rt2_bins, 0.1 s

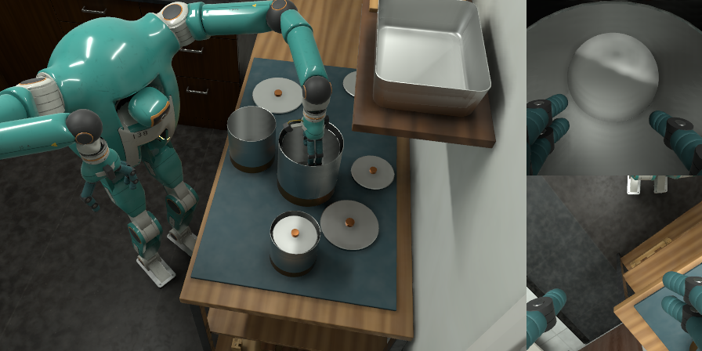R 353 -258 1112, 0 0 -100, 0 100 0, 82, tips 0 -50 146, 12 49 147, -12 49 147. L 559 252 1006, 0 1 -100, -80 60 1, 71, tips 0 40 150, 12 -49 152, -12 -48 151. Base. Camera 1077 -494 2051, -42 45 -79, 73 69 0

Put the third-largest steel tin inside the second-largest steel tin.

0 128 128 128 128 128 128 88 128 128 128 128 128 128 128 128 128 128 128 128 128 128 128 33 128 125 129 128 130 129 128 130 129 128 128 128
